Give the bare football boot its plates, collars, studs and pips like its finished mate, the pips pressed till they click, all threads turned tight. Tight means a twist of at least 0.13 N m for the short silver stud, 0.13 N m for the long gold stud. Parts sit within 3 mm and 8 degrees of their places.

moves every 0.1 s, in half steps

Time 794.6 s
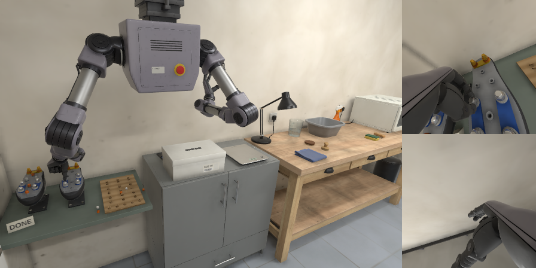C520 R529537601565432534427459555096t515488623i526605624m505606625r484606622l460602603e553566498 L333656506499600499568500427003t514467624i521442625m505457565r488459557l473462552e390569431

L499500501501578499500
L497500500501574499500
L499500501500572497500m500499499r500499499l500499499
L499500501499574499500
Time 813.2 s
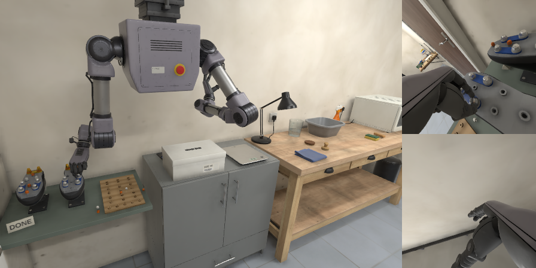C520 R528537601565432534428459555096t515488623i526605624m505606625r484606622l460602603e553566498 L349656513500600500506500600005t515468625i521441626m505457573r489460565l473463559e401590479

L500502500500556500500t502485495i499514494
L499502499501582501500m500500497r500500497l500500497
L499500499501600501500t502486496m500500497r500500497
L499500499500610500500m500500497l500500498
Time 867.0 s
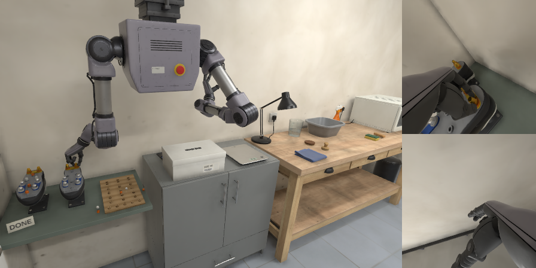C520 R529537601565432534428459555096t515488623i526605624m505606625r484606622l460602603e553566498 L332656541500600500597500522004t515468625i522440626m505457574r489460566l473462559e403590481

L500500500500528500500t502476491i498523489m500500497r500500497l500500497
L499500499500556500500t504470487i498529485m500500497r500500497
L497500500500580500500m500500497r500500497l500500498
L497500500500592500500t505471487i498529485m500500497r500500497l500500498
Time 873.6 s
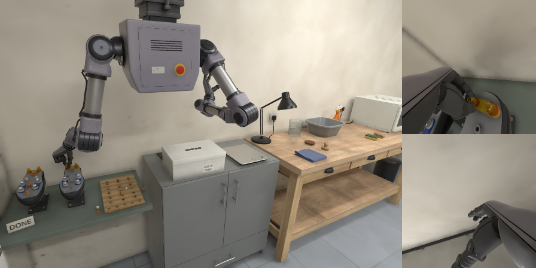C520 R529537601565432534427459555096t515488623i526605624m505606625r484606622l460602603e553566498 L322656536501600499592499462002t514466624i521441625m505456563r488458557l472461552e391586464

L496500501503604500500
L496500501503602500500
L497500503501598499500
L497500503501592499500
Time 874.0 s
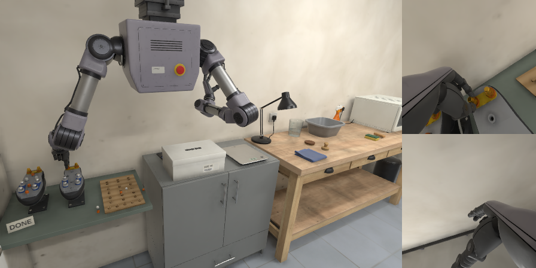C520 R529537601565432534427459555096t515488623i526605624m505606625r484606622l460602603e553566498 L321656536500600499542499409003t514466624i521442625m505455563r488458556l472461551e377580454

L497500503501594499500
L497500503500598497500
L499500504500604497500
L500500506501608499500
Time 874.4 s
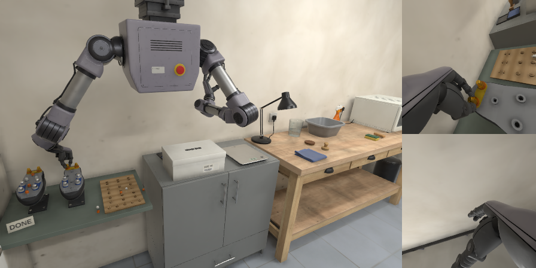C520 R529537601565432534427459555096t515488623i526605624m505606625r484606622l460602603e553566498 L321656537499600499472498404003t514466624i521442625m505455563r488458556l472461551e362574460

L501500504501610499500
L501500504500610497500
L501500504499612499500
L503500503499612499500
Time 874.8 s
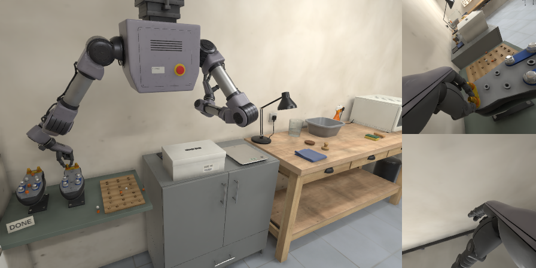C520 R528537601565432534428459555096t515488623i526605624m505606625r484606622l460602603e553566498 L322656537499600500411499454002t514465624i521441625m505455563r488458556l472461551e356575483

L503500503499612499500
L504498504497598497500
L504498504496556499500
L503498503497522500500
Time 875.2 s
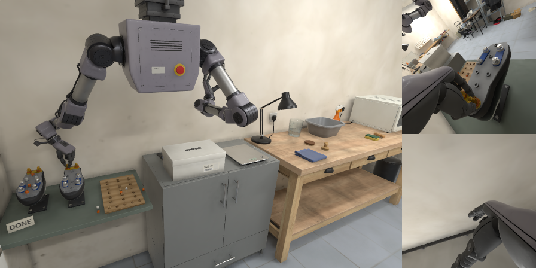C520 R528537601565432534428459555096t515488623i526605624m505606625r484606622l460602603e553566498 L322656537500600500401500517002t514465624i521441625m505455563r488458556l472461551e358573505

hold
L503500503
Lt502490497i499509497r500499500
Lt501498499i500502499r500499500
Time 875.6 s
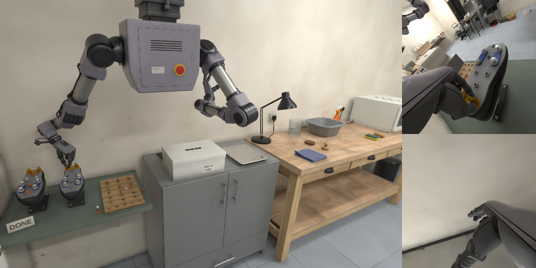C520 R528537601565432534428459555096t515488623i526605624m505606625r484606622l460602603e553566498 L322656537500600500402500519003t514466624i521441625m505455563r488457556l472461551e358573506

L503500503500494500500t500501500i500499500r500501500
L501500501500482500500r500501500
L499500501500464500500t499500500i500499500
L497500500500432500500i500499500
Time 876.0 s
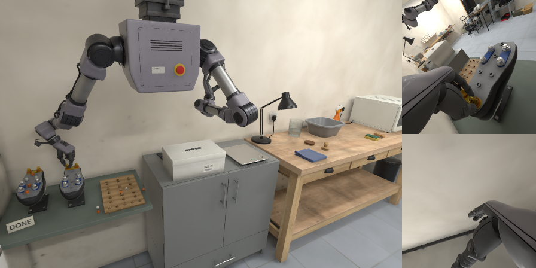C520 R529537601565432534428459555096t515488623i526605624m505606625r484606622l460602603e553566498 L322656538499600500400499498006t514468625i522439625m505455563r488458556l472461551e357574502

L496500499501408501500t500503500i500496500
L496500496503398500500t501505500i501495500m500501504r500501504l500501503
L497500497501394499500m500501507r500501505l500501504
L499500499501396499500t501502500i500499500m500501507r500501506l500502505
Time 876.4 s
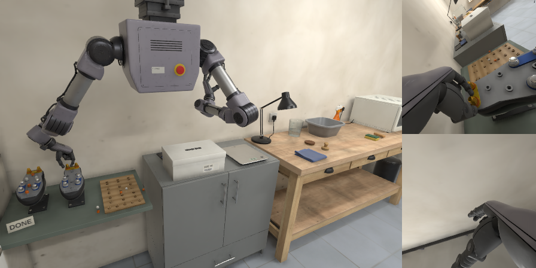C520 R529537601565432534427459555096t515488623i526605624m505606625r484606622l460602603e553566498 L321656537499600498427498431012t514472625i522434625m505457568r489459561l473462555e357575479

L497500500503392500500m500500506r500501505l500501505
L497500497504394501500m500500504r500500504
L499500499503396500500m500500503l500500502
L500500497503398500500
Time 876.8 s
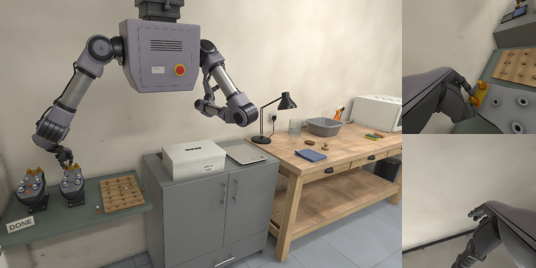C520 R529537601565432534428459555096t515488623i526605624m505606625r484606622l460602603e553566498 L321656537501600498496498400012t515473625i522435625m505457574r489460565l473462559e364575458

L500498497503404503500r500500501
L501498499501404504500
L501500499500404503500
L501500499500402503500
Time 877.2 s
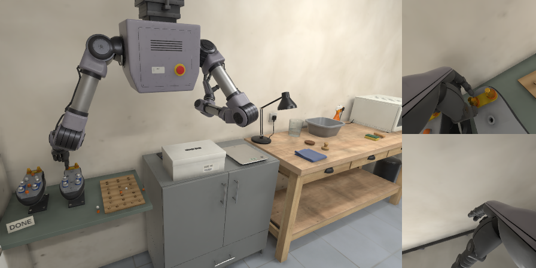C520 R529537601565432534428459555096t515488623i526605624m505606625r484606622l460602603e553566498 L321656536501600499562498421012t515473625i522435625m505457574r489460566l473463559e380581455

L501500499500398503500
L503500500500396503500
L500500500500392503500
L500500500499394501500
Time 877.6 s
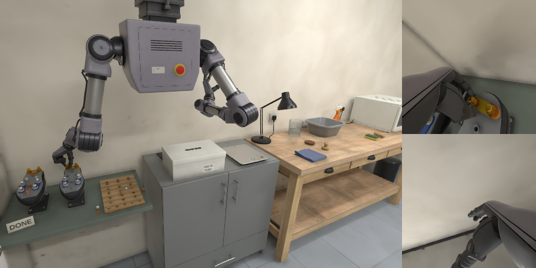C520 R529537601565432534428459555096t515488623i526605624m505606625r484606622l460602603e553566498 L322656536501600501597499476012t515473625i522435625m505457574r489460566l473463559e392587466

L501500499497394503500
L501500501497394503500
L503500503497396500500
L503498503497394500500
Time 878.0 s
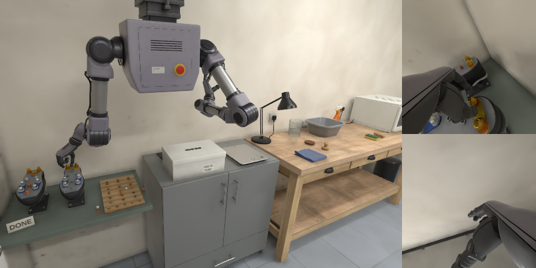C520 R529537601565432534428459555096t515488623i526605624m505606625r484606622l460602603e553566498 L322656536501600501580499559012t515473625i522435625m505457574r489460566l473463559e393590485

L501498501497394500500
L501498501497396500500
L500498503497394500500
L501498504499394499500
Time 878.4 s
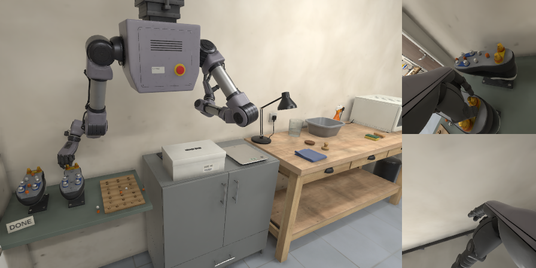C520 R529537601565432534427459555096t515488623i526605624m505606625r484606622l460602603e553566498 L323656536499600501516499599012t515473625i522435625m505457574r489460566l473463559e383586503

L503496503499396499500
L500496500497430497500
L500498500497470497500
hold
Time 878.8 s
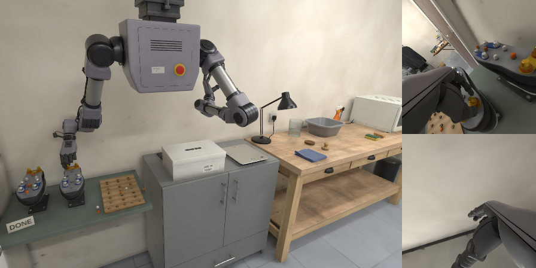C520 R529537601565432534427459555096t515488623i526605624m505606625r484606622l460602603e553566498 L323656536500600500475500597012t515473625i522435625m505457574r489460566l473463559e374580512

hold
L500498500500500500500
hold
hold
hold
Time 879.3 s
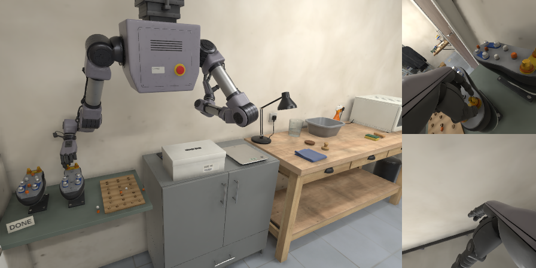C520 R529537601565432534428459555096t515488623i526605624m505606625r484606622l460602603e553566498 L323656536500600500475500597012t515473625i522435625m505457574r489460566l473463559e374580512

Lt500498500
L499500499t500495500i499504500
Lt500495500
Lt500495500i499505500
L500500500500502500500t500497500i499505500
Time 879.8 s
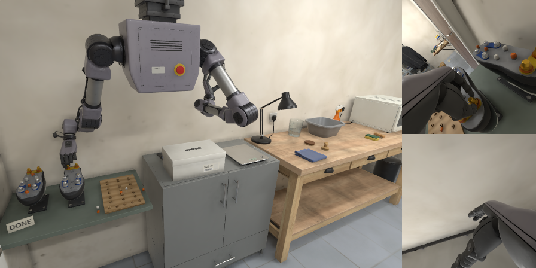C520 R529537601565432534428459555096t515488623i526605624m505606625r484606622l460602603e553566498 L323656536500600500475500597006t515468625i522439626m505457574r489460566l473463559e374580511

L500500500500508500500t500500499i499505500
L501502499500530500500t501497499i500502499
L501502499500556500500t501490497i499507497m500500499r500500499l500500499
L501502499500582500500t501485496i499512495m500500497r500500497l500500497
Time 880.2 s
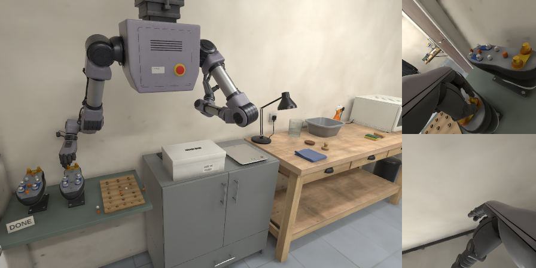C520 R528537601565432534428459555096t515488623i526605624m505606625r484606622l460602603e553566498 L323656536500600500490500599004t515468624i522441626m505457574r489460566l473463559e378582509

L497500497500602500500t501484495i499514494
L499500496500610500500t502486496m500500497r500500497l500500498
L499500496501610501500m500500497r500500497l500500498
L497500497501612501500i499513495m500500497l500500498
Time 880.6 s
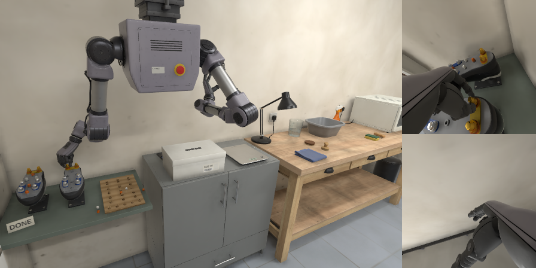C520 R529537601565432534428459555096t515488623i526605624m505606625r484606622l460602603e553566498 L322656536501600500568499574002t514466624i521442625m505457570r489460562l473462556e390589493

L499500499501610501500m500500497r500500497l500500498
L497500500501610501500
L496500499501610501500m500500497r500499497l500499498
L497500500501612501500
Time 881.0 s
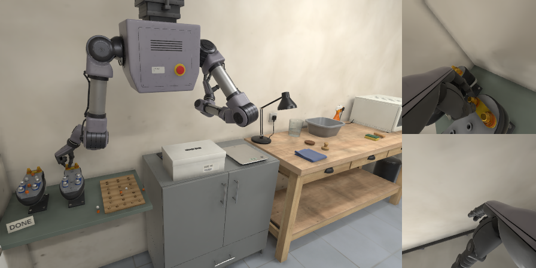C520 R529537601565432534428459555096t515488623i526605624m505606625r484606622l460602603e553566498 L322656536501600499600499503002t514466624i521441625m505457566r488459558l473462553e394589473

L497500500501612501500m500500497r500499498l500499498
L496500501503606500500
L496500501501604499500
L497500503501598499500t504486495m500499499r500499499l500499499
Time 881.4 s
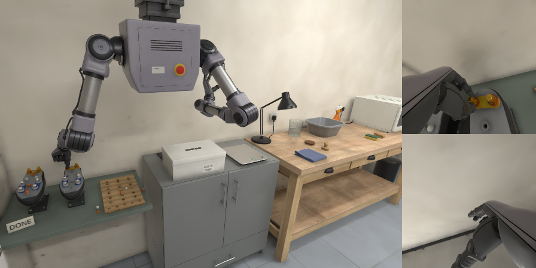C520 R529537601565432534427459555096t515488623i526605624m505606625r484606622l460602603e553566498 L321656536500600499573499431002t514466624i521441625m505457564r488458557l473461551e386583458

L497500503501596499500
L497500503501594499500
L497500503501596499500
L500500503501598499500
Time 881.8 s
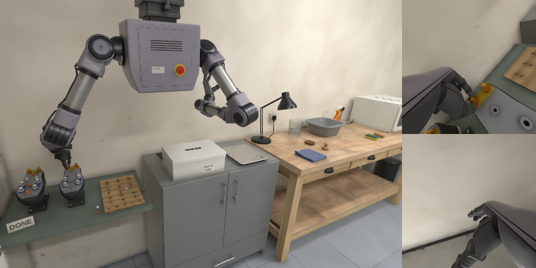C520 R529537601565432534427459555096t515488623i526605624m505606625r484606622l460602603e553566498 L321656536499600499511499401003t515466624i521442625m505456563r488457556l472460551e370576455

L500500503500602497500
L501500504500610497500
L501500504500614497500
L501500504500612497500
